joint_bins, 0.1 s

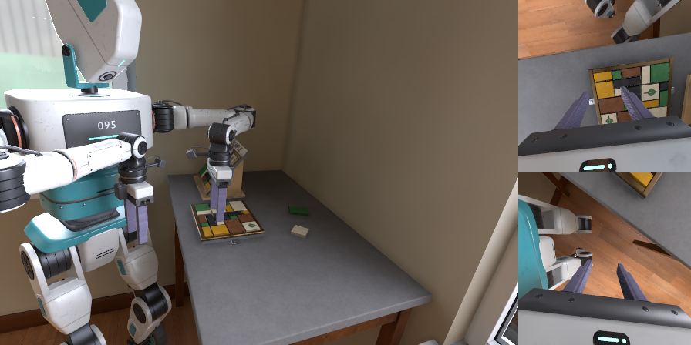R joints 89 11 -93 124 -92 88 30, 260 1 74, 0 0 -100, 99 -13 0, 60. L joints 93 60 -92 128 91 -89 126, 351 230 95, 0 0 -100, -85 53 0, 76. Torso joints 344. Base. Camera 918 -369 548, -53 77 -35, 80 60 9

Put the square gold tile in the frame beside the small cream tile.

128 128 128 128 129 128 128 120 138 123 131 130 139 124 136 172 127 128 128 128
